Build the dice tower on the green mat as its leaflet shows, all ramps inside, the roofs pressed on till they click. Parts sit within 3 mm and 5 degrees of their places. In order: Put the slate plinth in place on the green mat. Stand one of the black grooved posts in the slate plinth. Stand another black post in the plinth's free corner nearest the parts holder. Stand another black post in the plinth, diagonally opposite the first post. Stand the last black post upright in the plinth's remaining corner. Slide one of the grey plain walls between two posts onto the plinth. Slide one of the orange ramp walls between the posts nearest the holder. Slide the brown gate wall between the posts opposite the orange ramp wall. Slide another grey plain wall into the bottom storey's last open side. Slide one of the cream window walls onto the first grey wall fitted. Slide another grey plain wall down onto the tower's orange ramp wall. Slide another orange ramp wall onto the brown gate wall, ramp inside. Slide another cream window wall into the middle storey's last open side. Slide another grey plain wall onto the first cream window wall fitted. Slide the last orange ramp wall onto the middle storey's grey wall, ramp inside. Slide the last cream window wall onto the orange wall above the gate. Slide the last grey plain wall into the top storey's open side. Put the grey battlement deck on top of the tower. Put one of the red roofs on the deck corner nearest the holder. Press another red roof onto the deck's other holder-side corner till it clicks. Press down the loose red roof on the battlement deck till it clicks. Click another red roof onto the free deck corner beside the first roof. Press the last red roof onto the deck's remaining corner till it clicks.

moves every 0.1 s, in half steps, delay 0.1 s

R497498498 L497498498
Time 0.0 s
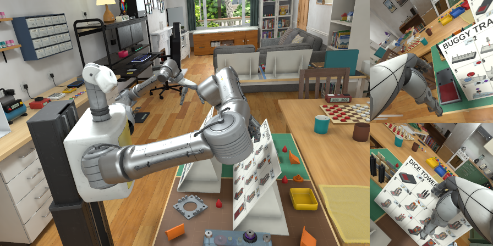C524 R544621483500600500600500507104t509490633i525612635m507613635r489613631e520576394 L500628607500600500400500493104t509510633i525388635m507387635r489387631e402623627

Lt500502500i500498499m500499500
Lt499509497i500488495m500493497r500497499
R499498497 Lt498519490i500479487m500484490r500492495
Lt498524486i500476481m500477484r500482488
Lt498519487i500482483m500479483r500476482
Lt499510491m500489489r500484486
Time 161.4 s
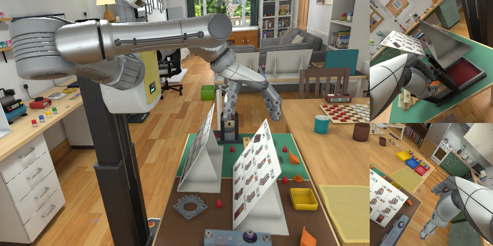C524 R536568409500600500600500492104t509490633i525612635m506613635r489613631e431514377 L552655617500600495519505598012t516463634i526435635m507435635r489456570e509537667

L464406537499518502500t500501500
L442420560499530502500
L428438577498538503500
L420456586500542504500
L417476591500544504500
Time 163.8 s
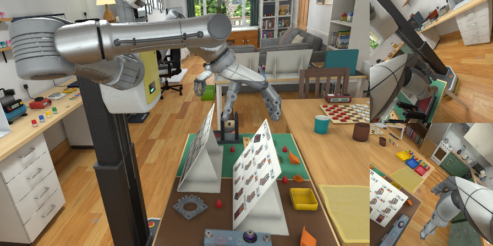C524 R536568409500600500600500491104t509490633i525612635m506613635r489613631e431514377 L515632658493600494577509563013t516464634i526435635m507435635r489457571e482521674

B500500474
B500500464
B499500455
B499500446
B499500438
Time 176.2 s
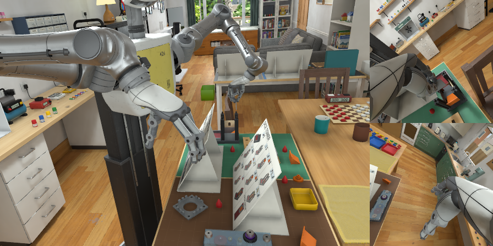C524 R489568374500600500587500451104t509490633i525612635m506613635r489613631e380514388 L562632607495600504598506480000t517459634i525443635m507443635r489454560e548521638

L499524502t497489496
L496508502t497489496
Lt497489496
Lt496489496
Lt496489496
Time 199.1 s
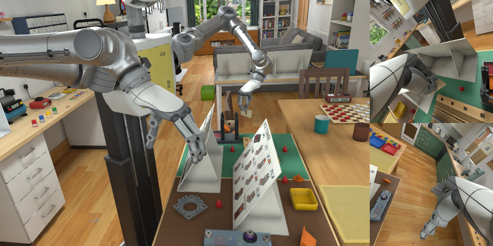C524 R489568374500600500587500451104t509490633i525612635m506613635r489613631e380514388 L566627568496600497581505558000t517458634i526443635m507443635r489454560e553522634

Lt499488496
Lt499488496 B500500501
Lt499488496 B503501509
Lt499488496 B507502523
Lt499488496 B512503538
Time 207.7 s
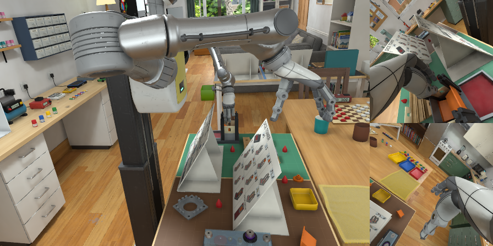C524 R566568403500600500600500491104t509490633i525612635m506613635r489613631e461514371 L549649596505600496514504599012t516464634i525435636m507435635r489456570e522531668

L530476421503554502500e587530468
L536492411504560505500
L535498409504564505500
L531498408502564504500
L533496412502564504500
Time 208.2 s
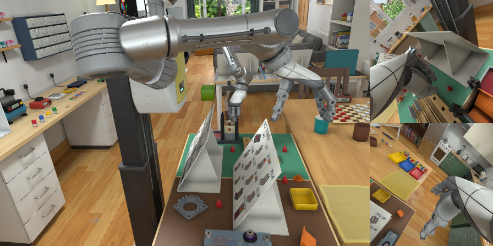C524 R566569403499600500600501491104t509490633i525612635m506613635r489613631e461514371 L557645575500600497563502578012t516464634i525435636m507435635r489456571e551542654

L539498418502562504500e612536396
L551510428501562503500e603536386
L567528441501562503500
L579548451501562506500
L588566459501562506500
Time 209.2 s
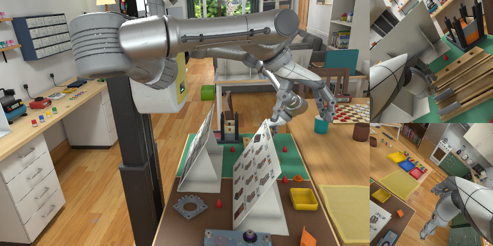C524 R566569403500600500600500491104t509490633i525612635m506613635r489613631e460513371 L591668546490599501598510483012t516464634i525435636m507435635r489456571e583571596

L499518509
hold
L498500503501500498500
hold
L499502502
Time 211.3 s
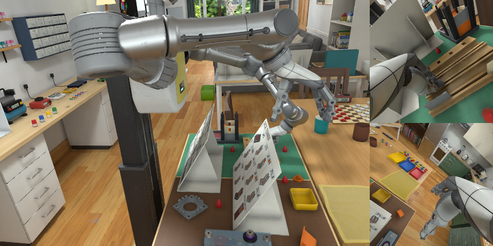C524 R566568403500600500600500491104t509490633i525612635m506613635r489613631e460513371 L592678547492600502598508483001t517460635i526442637m507443636r489456571e582577594

Lt501486495i498505497m499504497
L499494502t501488495i498506497r500500497
L497484501t501488496i498508498m500505498r500500497
L497478501t501488496i499508497r500500497
L498478503t501488496r500500497
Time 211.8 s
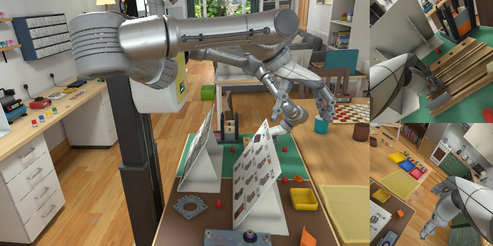C524 R566569403500600500600500491104t509490633i525612635m506613635r489613631e460513371 L592676547492600502598508483000t517457634i525442636m507442635r489456567e582575595

L500484504t501488496r500499497
Lt501488496i498506498r500499497
Lt501488496r500499497
Lt501488496
Lt501488496i499507497r500499498
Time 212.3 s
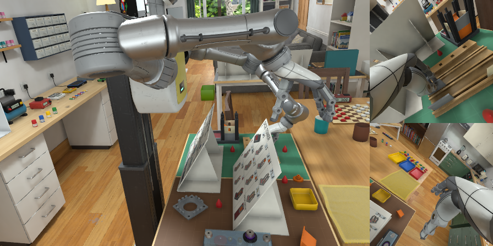C524 R566569403500600500600500491104t509490633i525612635m506613635r489613631e460513371 L592674547492600502598508483000t517457634i525442636m507442635r489455562e582574596

L494484506500498500500t501488496e504490500
L491462513500492500500t500488496r500499499e505470522
L484436528500484500500t500488496e499450557
L474416547501472498500t500488496e489438586
L465404561500464500500t500488496e475424608
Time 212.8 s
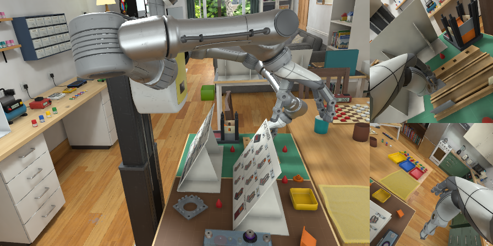C524 R566569403500600500600500491104t509490633i525612635m506613635r489613631e460514371 L590664551493600502599508492000t517458634i526442635m507442635r489454560e582563608

L463400564498460499500t500488496e464420610
L460400565500458500500t500488496e453424605
Re508504498 L459402567500458500500t500488496e440424604
L457414574499454502500t500488496e424430606
L450436584499446502500t500488496e407442607
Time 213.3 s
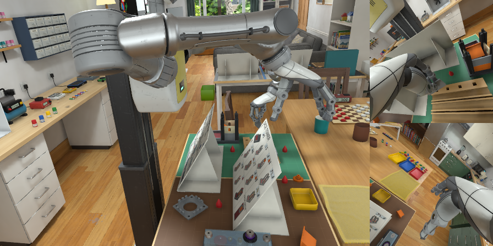C524 R566569403500600500600500491104t509490633i525612635m506613635r489613631e460514371 L580638568495600500596505529000t517458634i526442635m507442635r489454560e567542638

L447460592500440500500t500488496e389446605
L444484597499440502500t500488496e382456593
L442494596497440501500t500488496
L444498594497440501500t500488496
L445500593499440502500t500488496
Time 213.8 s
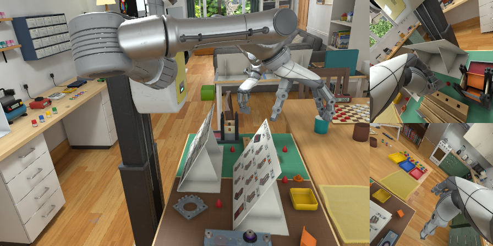C524 R566568403500600500600500491104t509490633i525612635m506613635r489613631e461514371 L565631593497600496566505575000t517458634i526442635m507442635r489454560e534529662

L445498593499440502500t500488496
L448502588499444502500t500488496
L455510576499452502500t500488496
L468522553500466500500t500488496
L484532525500486500500t500488496i498507498
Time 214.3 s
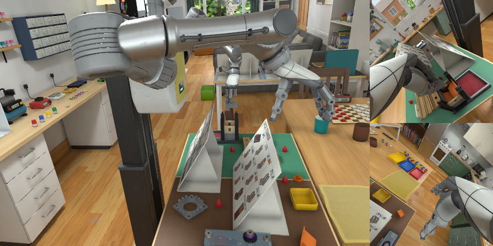C524 R566568403500600500600500491104t509490633i525612635m506613635r489613631e461514371 L552632616498600494520507598000t517458634i526442635m507442635r489454560e510520668

L496528507t500488496
Lt500488496
L498500499t500488495
Lt500488495
Lt500488496i498507497
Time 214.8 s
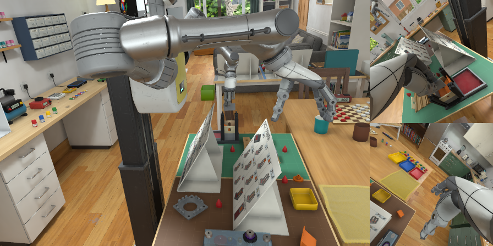C524 R566568403500600500600500491104t509490633i525612635m506613635r489613631e461514371 L552637617498600493517507598000t517458634i526442636m507442635r489454560e511521668

Lt500488496
L498500499t500488496
L500502500498498499500t500488496
L498502499t500488496
L497500501499498502500t500488496
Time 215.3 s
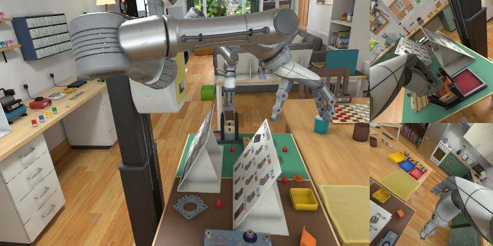C524 R566568403500600500600500491104t509490633i525612635m506613635r489613631e461514371 L552637617499600493517507598000t517458634i526442635m507442635r489454560e512521668

L497502501499496502500t500488496
L498506499t500488496
L498510499497498501500t500488496
L497516501t500488496
L497522501500498500500t500488496
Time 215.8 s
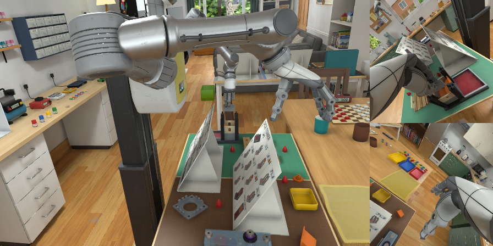C524 R566568403500600500600500491104t509490633i525612635m506613635r489613631e461514371 L552639617498600491514509599000t517458634i526442635m507442635r489454560e513523668

L498522499t500488496
L497516501t500488496
L497508501t500488496
Lt500488496
Lt500488496
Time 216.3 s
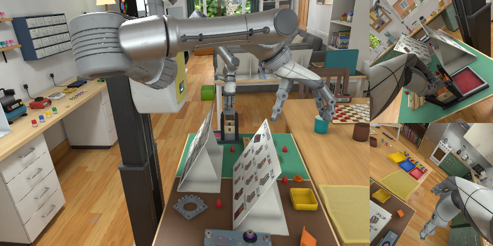C524 R566568403500600500600500491104t509490633i525612635m506613635r489613631e461514371 L551644617498600491514509599000t517458634i526442635m507442635r489454560e516525668

Lt500488496
L498502499t500488496
L497518501t500488496
L497532501t500488496
L498534499t500488496
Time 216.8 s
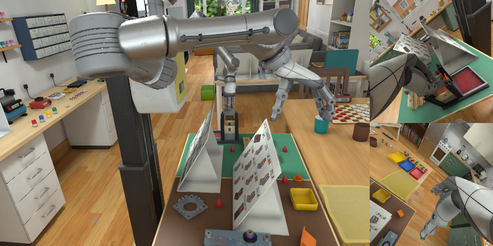C524 R566568403500600500600500491104t509490633i525612635m506613635r489613631e461514371 L551646617498600491513509599000t517458634i526442635m507442635r489454560e518527668

L499528502t500488496
L499520502t500488496e522512495
L497512501t500488496e514506497
L498506499t500488496e508506498
Lt500491497i499505498m500504498
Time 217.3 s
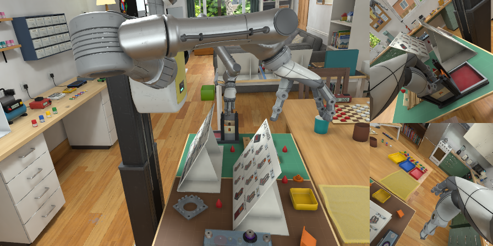C524 R566568403500600500600500491104t509490633i525612635m506613635r489613631e461514371 L551653617498600491513509599000t517458634i526442635m507442635r489454560e522530668

L498498499t500497499i500502499m500501499
Lt500501500i500499500m500499500
hold
Lt500501500m500499500
Li500499500m500499500
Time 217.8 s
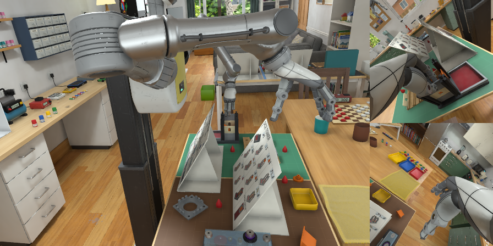C524 R566568403500600500600500491104t509490633i525612635m506613635r489613631e461514371 L551653617498600491513509599003t517460634i526441636m507441635r489454560e522530668

Lt500503500i500497500m500497500
Lt499504500i500496500m500496500
Lt500503500i500495500m500496500r500501503
Lr500501506
L497494501r500501506
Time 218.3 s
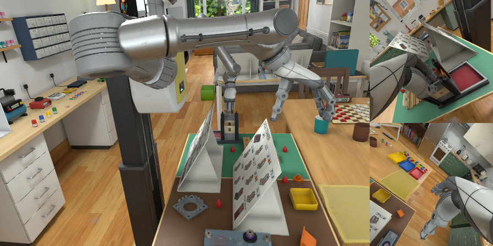C524 R566568403500600500600500491104t509490633i525612635m506613635r489613631e461514371 L551653617498600491513509599011t516464634i526436635m507436635r489455562e522530668

L497472501r500501506
L503446499500496500500r500501505
L520422491502480501500r500501504
L540408483503464502500
L555400478503452502500
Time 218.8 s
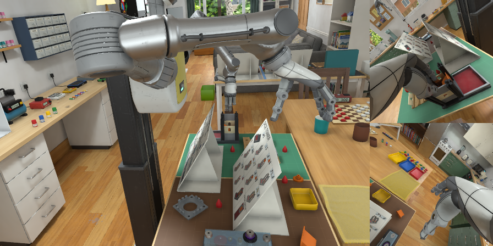C524 R566568403500600500600500491104t509490633i525612635m506613635r489613631e461514371 L555640616498600492503508600012t516463634i526435636m507435635r489456571e512521668

L562400478503446502500
L562400478502446504500
L561400475502446501500
L561400475503444499500
L560400477503444499500
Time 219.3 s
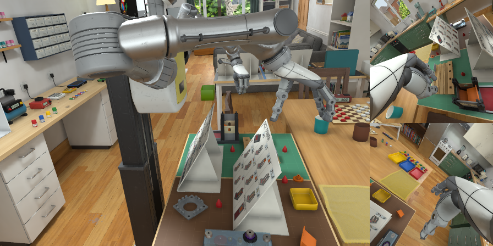C524 R566568403500600500600500491104t509490633i525612635m506613635r489613631e461514371 L572613610498600496455503589012t516463634i526435636m507435635r489456571e499512667

L561400475503446499500
L561400475503446499500e496496500
L563400476501444498500
L562402478502446497500
L558408480502448497500
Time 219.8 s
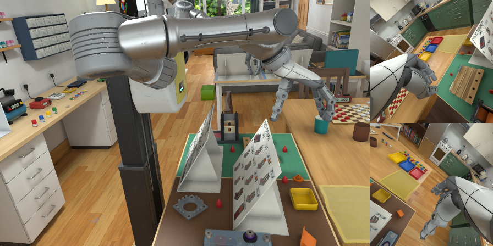C524 R566568403500600500600500491104t509490633i525612635m506613635r489613631e461514371 L589586604499600498417500556012t516463634i526435636m507435635r489456571e499511667

L552414482501454498500
L538438486503466499500
L523460491503478499500
L509480497501490498500
hold
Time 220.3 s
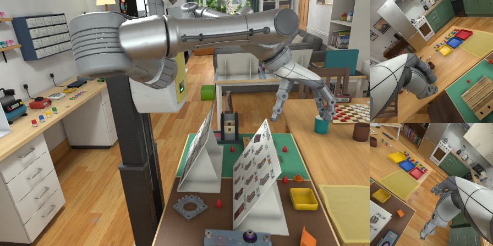C524 R566569403500600500600500491104t509490633i525612635m506613635r489613631e461514371 L600569600500600500403500526012t516463634i526435636m507435635r489456571e508513666

hold
L497500501500500500500
hold
Rr500498500
Rr499479500
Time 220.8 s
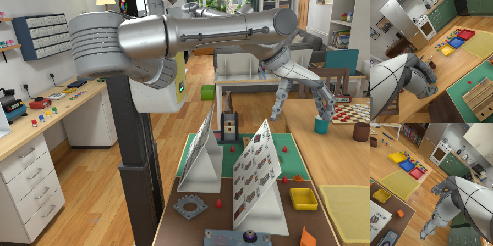C524 R566568403500600500600500491104t509490633i525612635m506613635r489613631e461514371 L600569600500600500403500526012t516463634i526435636m507435635r489456571e509513666

Ri501500500r499445485
Rr500439458
Rr501460444
Rr502487460
hold
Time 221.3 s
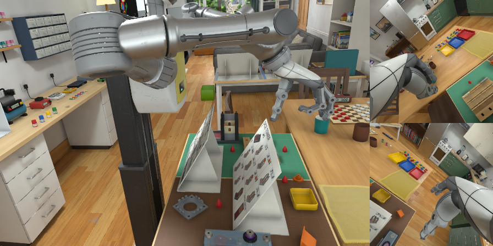C524 R566568403500600500600500491104t509490633i526612635m506613635r488543581e461514371 L600569600500600500403500526012t516463634i526435636m507435635r489456571e508513666

Rr501500495
Rr500500498
R498498503503502499500
R499498513509504501500
R499498523519508500500
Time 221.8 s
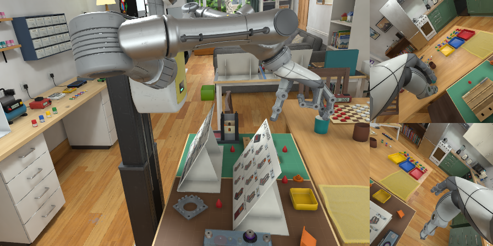C524 R566568405499600503599501490104t509490633i526612635m506613635r489543571e461514371 L600569600500600500403500526012t516463634i526435636m507435635r489456571e508513666

R502496534528514501500
R501494546537520502500
R502488556546524503500
R505482563556530505500
R509476568566536509500
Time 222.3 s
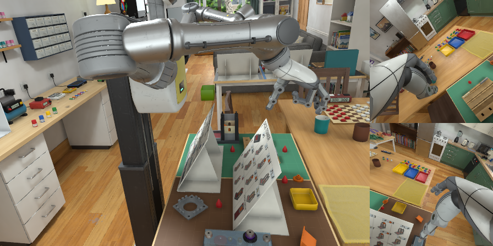C524 R567566419501592540595511472104t509490633i526612635m506613635r489543571e463515371 L600569600500600500403500526012t516463634i526435636m507435635r489456571e508513666

R512468570574542515500
R514460566580546521500
R520452561588552526500
R527444551594556532500e514522493
R532440535598560540500
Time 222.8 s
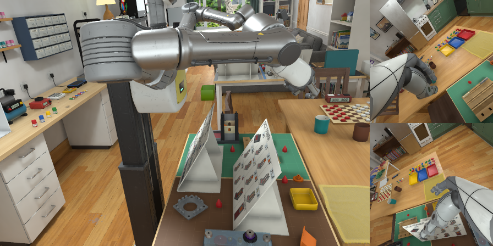C524 R574552438518541589570559459104t509490633i526612635m506613635r489543571e466518369 L600569600500600500403500526012t516463634i526435636m507435635r489456571e508513666

R537442519604562549500
R543444504609562556500
R548454486610562562500e512526493
R549464472611564565500e509526494
R545474467607566562500e503518495
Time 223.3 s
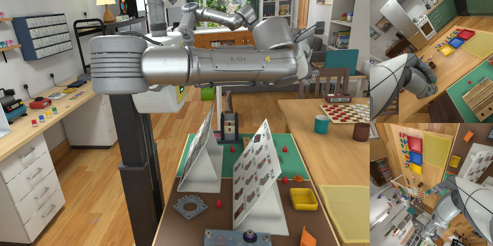C524 R588536437568477569512597521104t509490633i526612635m506613635r489543571e468523368 L600569600500600500403500526012t516463634i526435636m507435635r489456571e508513666

R537482465601566558500e499508497
R529494462599566557500e498504499
R526500460603566555500
R537494462612564551500
R548490469615558546500
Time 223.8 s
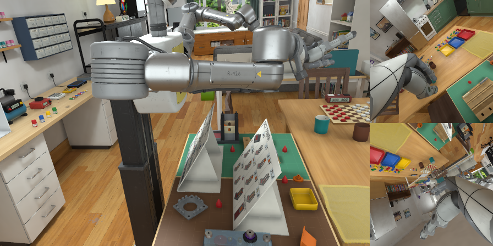C524 R600535423600493494508539592104t509490633i526612635m506613635r489543571e470526367 L600569600500600500403500526012t516463634i526435636m507435635r489456571e508513666

R550500478612552544500 L500500500
R543520489604546549500e559556493
R527542496592542553500e557556496
R508568491580542557500e545544501
R490588479568546561500e529534500
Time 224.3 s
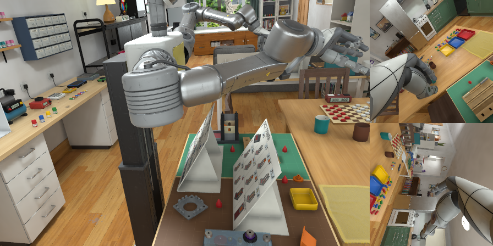C524 R609547418578558475551466579104t509490633i526612635m506613635r489543571e483538366 L600569600500600500403500526012t516463634i526435636m507435635r489456571e508513666

R475598476556546565500e523528501
R464594482545542563500e519522500
R458586492537536557500e516520501
R454572501531530551500e515514503
R453558506526524545500e513516501
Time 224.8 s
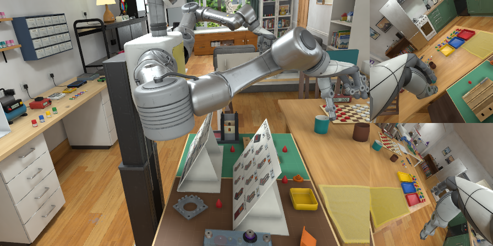C524 R598573415526596490590480539104t509490633i526612635m506613635r489543571e487544366 L600569600500600500403500526012t516463634i526435636m507435635r489456571e508513666

R457544508518520538500e515512503 Le506500499
R464534508511516531500e515508503
R472522506507510522500e511506502
R483510504506504513500e507506500
R492502502503502507500
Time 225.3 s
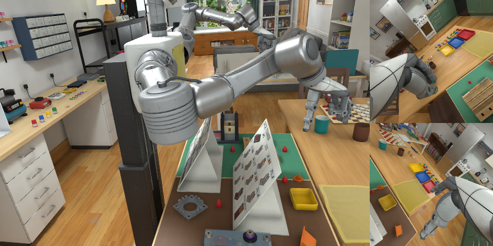C524 R589582417501600500596499526104t509490633i526612635m506613635r489543571e488545366 L600569600500600500403500526012t516463634i526435636m507435635r489456571e508513666

hold
hold
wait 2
R497500498
L497498501
R497500498
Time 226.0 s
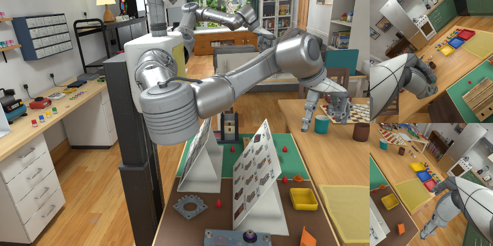C524 R589582417500600500597500526104t509490633i526612635m506613635r489543571e488545366 L600569600500600500403500526012t516463634i526435636m507435635r489456571e508513666

hold
hold
R497514498500488500500t500503501i500498501m500499500
R495530497500472500500t501506501i500495501m500495500
R492550497502458501500t501509500i500492500m500492500
R492564495502448501500t502510500i500492499m500490500
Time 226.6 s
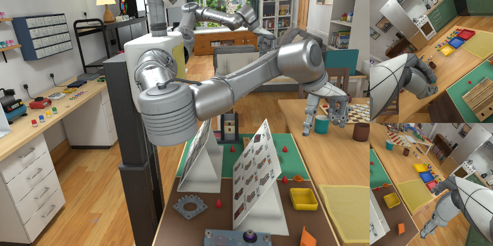C524 R588587417499600500592501539097t509495634i526606637m506609635r489543571e487547366 L600569600500600500403500526012t516463634i526435636m507435635r489456571e508513666

R492572495502440501500t502509500m500490500
R492572495502438501500t502510500i500494499m500490500
R492572495502438501500t502510500i500492500m500490500
R492574495503438502500t502511500i500490500m500490500
R492572495503438502500t502510500i500490500m500489500
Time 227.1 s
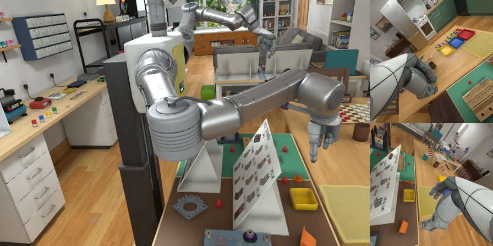C524 R586607415498600501557500583066t512511634i526594635m506593635r489543571e493559368 L600569600500600500403500526012t516463634i526435636m507435635r489456571e508513666

R493572496502438501500t502510500i500490500m500489500
R493572496502438501500t501509500i500490500m500489500
R492572495502438501500t501509500i500490500m500490500
R492572495502438501500t501509500i500489500m500490500
R493572496502438501500t501509500i500489500
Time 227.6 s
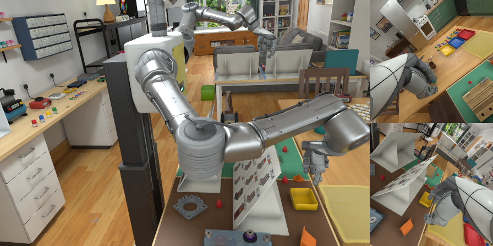C524 R585627414496600503502497600034t515526634i526577635m506575635r489543571e506573375 L600569600500600500403500526012t516463634i526435636m507435635r489456571e508513666

R493574496502438501500t500502500i500495500m500495500
R492572495502438501500t500503500i500496500m500496500
R492572495501438498500t500503500i500497500
R492572495501438498500t501510498i499495499m500495498r500500499
R493572493500438500500t500501500i500499500m500499500r500501500e557522549
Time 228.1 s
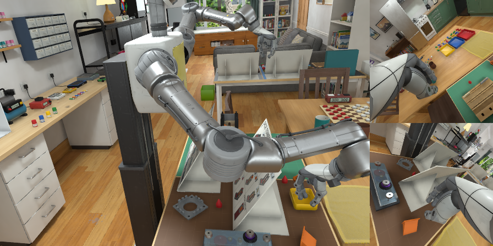C524 R583648413494600505446493584017t516534634i526567635m506567635r489543571e520583387 L600569600500600500403500526012t516463634i526435636m507435635r489456571e508513666

R493572493502438501500t500503499i500498499m500498499e558508547
R494572494501442498500t501514496i499493498m500493498r500500498e554506545
R494572494501450498500t500498501i500501501m500501501r500500501e547508545
R496560495498470499500e534512539
R498542496497488498500i501504501r500500501
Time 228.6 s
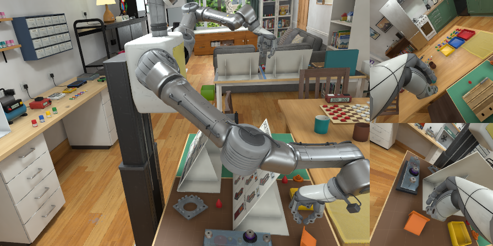C524 R581668412491599506412490547007t517540633i525564635m506564635r489544571e532586398 L600569600500600500403500526012t516463634i526435636m507435635r489456571e508513666

R499520497
R497506498
hold
R498498499
hold
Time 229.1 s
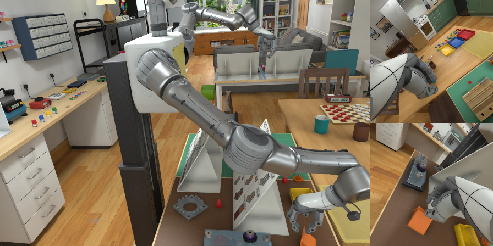C524 R581673411492600504411491545016t516535634i526566635m506566636r489544571e532588399 L600569600500600500403500526012t516463634i526435636m507435635r489456571e508513666

R500504500
R503512499
R502520501
R500522500
R498522499
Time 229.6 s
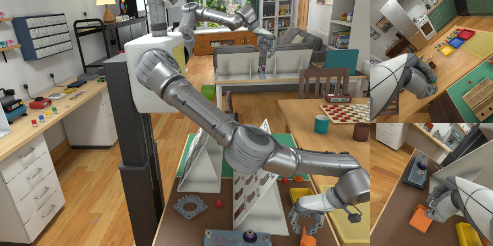C524 R582676412492600504411491545016t516535634i526566635m506566636r489544571e534590402 L600569600500600500403500526012t516463634i526435636m507435635r489456571e508513666

R497520501
hold
hold
hold
Rt500503500i500499500m500498500
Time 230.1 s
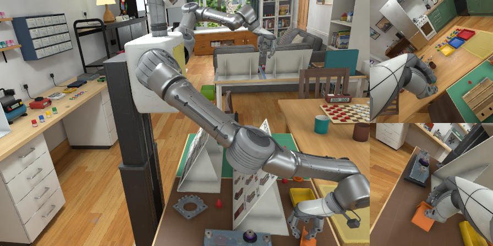C524 R582679412492600504411491545016t516535634i526566635m506566636r489544571e535591404 L600569600500600500403500526012t516463634i526435636m507435635r489456571e508513666

R498500499t501506500i500496500m500494500
Rt501506500i500496500
Rt501505500i500495500m500494500
Rt501505500i500495500m500494500
Rt501505500i500495500
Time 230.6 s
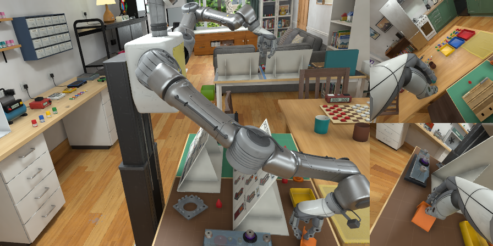C524 R582680411492600504411491545002t517541635i526561636m507559636r489544571e535591404 L600569600500600500403500526012t516463634i526435636m507435635r489456571e508513666

Rt500502499i500499500m500498499
Rt501508497i499497499m500496497r500500499
Rt501514495i498495498m500493496r500500497
Rt502517494i498493497m499492496r500500497
R496496500t502516494m499492496r500500497
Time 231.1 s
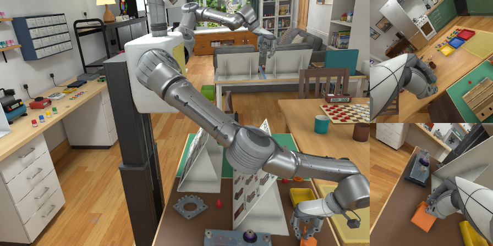C524 R582680411492600504411492545000t517543634i525560635m507558636r489544569e535591404 L600569600500600500403500526012t516463634i526435636m507435635r489456571e508513666

R496486500t502516494i499492497m499491496r500500497
R497478501t501516494r500500497
R498482499t501516494r500500497
Rt501516494r500501497
Rt501516494r500501497
